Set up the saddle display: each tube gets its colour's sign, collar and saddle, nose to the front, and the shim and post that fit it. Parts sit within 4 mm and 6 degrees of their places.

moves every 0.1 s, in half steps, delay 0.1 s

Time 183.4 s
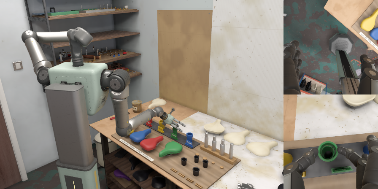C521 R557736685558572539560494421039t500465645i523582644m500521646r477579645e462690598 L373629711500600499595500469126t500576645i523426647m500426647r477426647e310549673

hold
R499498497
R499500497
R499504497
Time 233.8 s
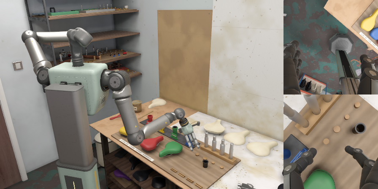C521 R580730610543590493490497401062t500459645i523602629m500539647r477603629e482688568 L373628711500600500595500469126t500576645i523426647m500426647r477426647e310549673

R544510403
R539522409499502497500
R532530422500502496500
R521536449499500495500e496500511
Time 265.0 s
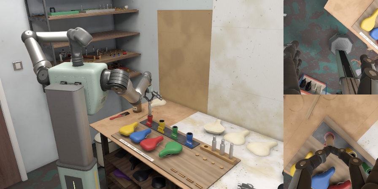C521 R509704744505599516600496492000t500491645i523602629m500506647r477603629e482659648 L373628711500600500595500469126t500576645i523426647m500426647r477426647e310549673

R499542497r500497502
R502542497t500505498i500497503r500497502
R500542496i500496503r500498501
R501540494i500496503r500497502
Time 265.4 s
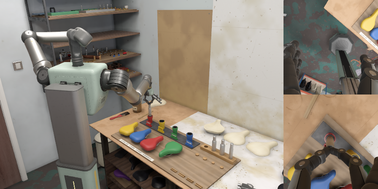C521 R509711744504599515600497492000t500490644i523600631m500504645r477599632e482659648 L373629712500600499595500469126t500576645i523426647m500426647r477426647e310549673

R499540495
R500542493r500498502
R500540496
R500532496
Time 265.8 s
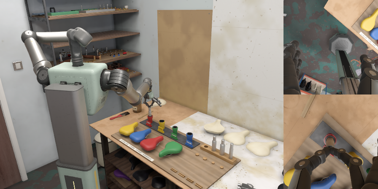C521 R509718744504599515600497492000t500490644i523596634m500504645r477597634e482659648 L373629711500600500595500469126t500576645i523426647m500426647r477426647e310549673

R500520496
R500520493t500506498i500499501m500493498
Rt500507497m500492497r500499501
R501520494t500508497i500498502m500491497r500498501
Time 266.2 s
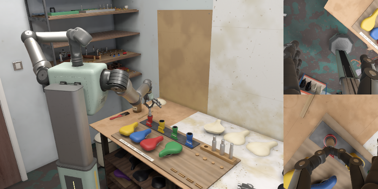C521 R509720744505599516600497492000t500490644i523596634m500504644r477596634e482659648 L373628711500600500595500469126t500576645i523426647m500426647r477426647e310549673

Rt500509497i500498502m500489496r500497502
R501516494t500510496i500497502m500488495
R501504494m500487495r500498501
R501492494t500511495m500486494r500498502
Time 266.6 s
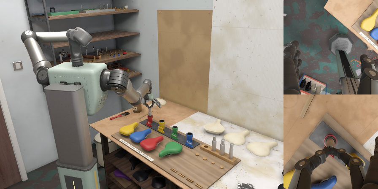C521 R509720744505599515600497492000t500491644i523593637m500504645r477593636e482659648 L373629711500600500595500469126t500576645i523426647m500426647r477426647e310549673

R501490494t500512495i500498501m500484493r500498502
Rt500510495m500486493
Rt500511495m500485492r500499500
Ri500499501m500483491r500501499
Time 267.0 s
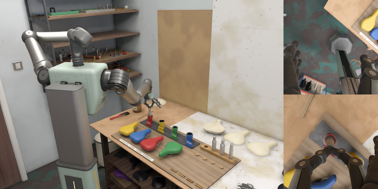C521 R509719744504599515600497492000t500491644i523591638m500504646r477591638e482660647 L373629712500600499595500469126t500576645i523426647m500426647r477426647e310549673

R500494496m500484492
R505478491500504500500t500502498i500503498m500495496r500504497
R516464481503510499500t500487500i500509494m500514500r500508494
R537470457504518500500t500480500i500511491m500525501r500510492
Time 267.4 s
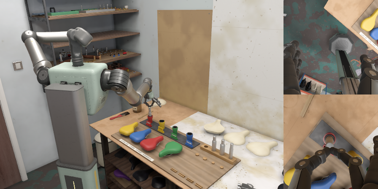C521 R510716743505599515599497490000t500490644i523592637m500504645r477594636e482660647 L373629712500600499595500469126t500576645i523426647m500426647r477426647e309549673

R555484430504524500500t500479501i500508493m500524502
R564490419504526500500m500516501
R567494419503526499500i500502498
R568498420503526499500
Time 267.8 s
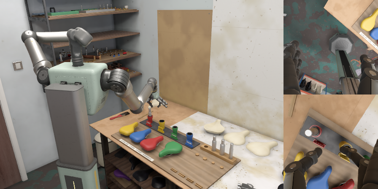C521 R522712728508598518596497472040t500471645i523598633m500529647r477602629e484670637 L373628711500600499595500469126t500576645i523426647m500426647r477426647e309549673

R567500421504526498500i500505496
R566500420504526498500
R567500419504528498500i500504496
R566500420504526498500i500503497
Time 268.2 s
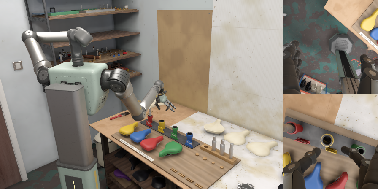C521 R537712711513597519588497453044t500468645i523600631m500530647r477602629e487677624 L373629712500600499595500469126t500576645i523426647m500426647r477426647e310549673

R568500420504526498500i500503497
R567498421504526498500
R566498420504528498500
R565500422502526497500
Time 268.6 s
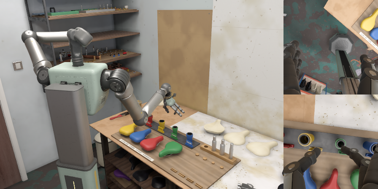C521 R552712694518596519577498436044t500468645i523600631m500530647r477602629e489681614 L373628711500600499595500469126t500576645i523426647m500426647r477426647e310549673

R567500419502526497500i500504496
R566498420504526498500
R567498421502528497500
R566498420502528497500
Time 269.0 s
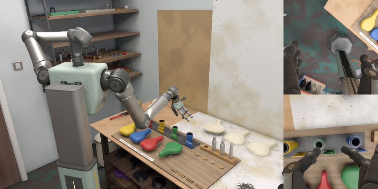C521 R567712676524596517562498422044t500468645i523600631m500530647r477602629e492683606 L373628711500600499595500469126t500576645i523426647m500426647r477426647e310549673

R566498420502526497500
R566498420502526497500
R567498419503528495500
R566500420501528494500
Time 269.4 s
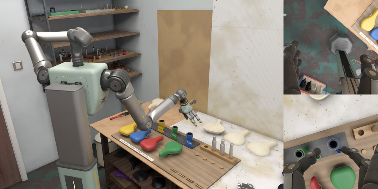C521 R582712659529595513545499411044t500468645i523600631m500530647r477602629e496683600 L373628711500600499595500469126t500576645i523426647m500426647r477426647e310549673

R566500420500526496500
R566498420500526496500
R568498420501528494500
R566500420501528494500
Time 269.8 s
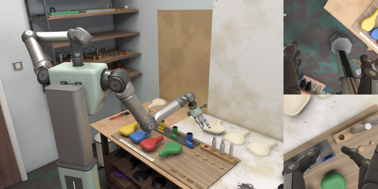C521 R597712641535594507525498403044t500468645i523600631m500530647r477602629e500682596 L373628711500600499595500469126t500576645i523426647m500426647r477426647e310549673

R562500423500526496500e528488480
R557502431500526496500e528486480
R549506441500526496500
R535510456500526496500
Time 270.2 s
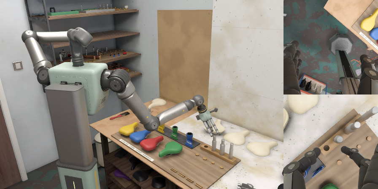C521 R611713625538592501505499400044t500468645i523600631m500530647r477602629e506679592 L373628711500600500595500469126t500576645i523426647m500426647r477426647e310549673

R522512471500524496500
R509506484500516496500
hold
hold
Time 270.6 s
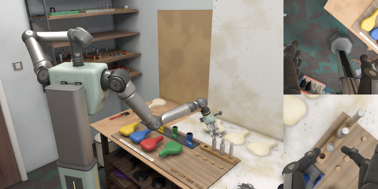C521 R616716620540591495490499400044t500468645i523600631m500530647r477602629e510677590 L374628711500600499595500469126t500576645i523426647m500426647r477426647e310549673

hold
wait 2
R497498501
R496498502
hold
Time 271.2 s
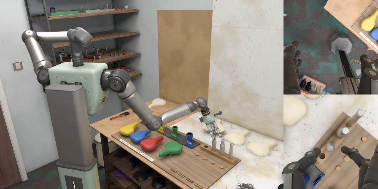C521 R615716620541591495490499400044t500468645i523600631m500530647r477602629e510677589 L373628711500600500595500469126t500576645i523426647m500426647r477426647e310549673

hold
R497500498t500501500i500502498
R498518499498498503500t500504500m500496500
R501538503497498505500t500505500m500495500
R501550503498500503500t500505500i500503497m500495500
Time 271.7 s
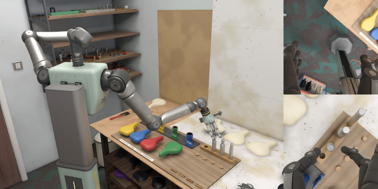C521 R615717620540592495491498400043t500469645i523600632m500530647r477602629e510677590 L373628711500600500595500469126t500576645i523426647m500426647r477426647e310549673

R498552499t500503499i500503497m500496499
R497540498t500509497i500501499m500487496r500496504
R497522498t500502500i500504497m500498500r500500501
Rt500506499i500502498m500493499r500497502
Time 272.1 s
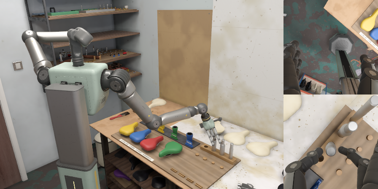C521 R615728620538592494491497400029t500475644i523599633m500522645r477602630e509677592 L374629711500600499595500469126t500576645i523426647m500426647r477426647e310549673

R497500498t500497501i500504496m500505502r500501499
Rr500503497
Rr500504496
Rt500501501m500499501
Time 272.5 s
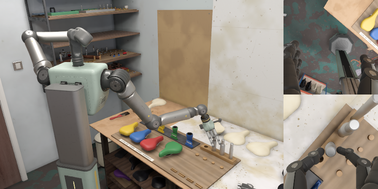C521 R615730620538592494491497400025t500477644i523601630m500520646r477599633e509677593 L373628711500600500595500469126t500576645i523426647m500426647r477426647e310549673

Rt500504500m500496500
Rm500495500
Rt500505500m500495500
Rt500505500m500495500
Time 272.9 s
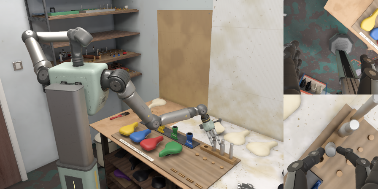C521 R615730620538592494491497400023t500478645i523603629m500519647r477598633e509677593 L373628711500600500595500469126t500576645i523426647m500426647r477426647e310549673

Rm500495500
Rt500505500m500498500
Rt500509497i500498502m500485494r500503497
Rt500519491i500495504m500470484r500501500
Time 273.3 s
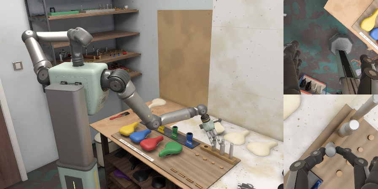C521 R615729620538592494491497400017t500482645i523603629m500517647r477598633e509677593 L373628711500600500595500469126t500576645i523426647m500426647r477426647e310549673

Rt500526486i500494505m500460474r500497502
Ri500494505m500462476r500495504
Rt500526487i500494505m500461476r500494505
Rt500525487i500493505r500493505
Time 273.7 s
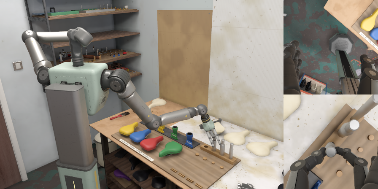C521 R615730620538592494491497400014t500484644i523596634m500515646r477595636e509677593 L374628711500600499595500469126t500576645i523426647m500426647r477426647e310549673

Ri500493504m500460475r500495503
Ri500493504r500497502
Ri500493504r500496502
Ri500493504r500496503
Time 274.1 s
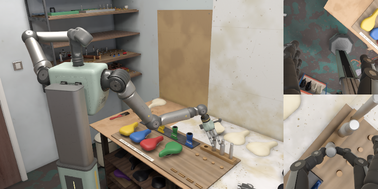C521 R615730620538592494491497400014t500484644i523588640m500515646r477589640e509677593 L373628711500600500595500469126t500576645i523426647m500426647r477426647e310549673

Ri500493504
Ri500494503
Ri500495502r500502498
hold
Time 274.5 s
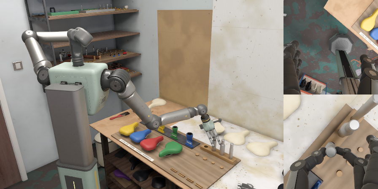C521 R615730620538592494491497400014t500484644i523580644m500515646r477585642e509677593 L373628711500600500595500469126t500576645i523426647m500426647r477426647e310549673

hold
R498470499
R496444500
R488422509500496500500
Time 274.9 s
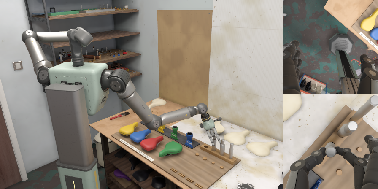C521 R615725620538592494491497400014t500484644i523578645m500515646r477583643e509677592 L374628711500600499595500469126t500576645i523426647m500426647r477426647e310549673

R475414522499492502500
R456422544500490500500
R437444563500488500500
R426466575499488502500
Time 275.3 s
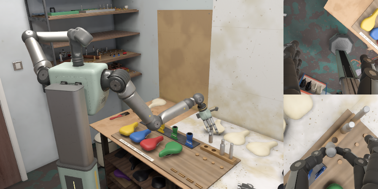C521 R608710628539592496497497400014t500484644i523578645m500515646r477583644e510677589 L374628711500600500595500469126t500576645i523426647m500426647r477426647e310549673

R425478576499490502500
R425488576500490500500
R425492576502488501500
R431494570501488503500
